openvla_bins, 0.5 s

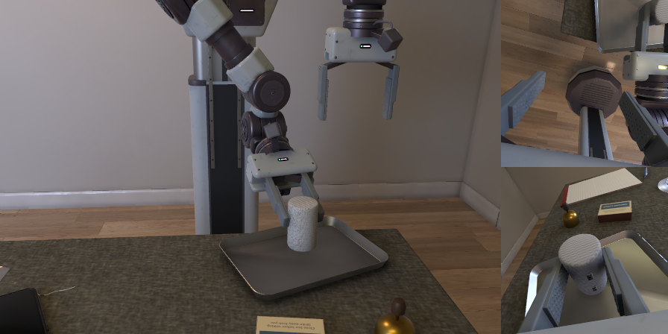R 81 81 687, 25 67 -70, -96 11 -24, 44. L 182 -96 779, 0 93 36, -100 2 -7, 104. Camera 388, 0 -94 -35

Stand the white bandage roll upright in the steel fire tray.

129 132 129 126 124 129 90 128 128 128 128 128 128 255
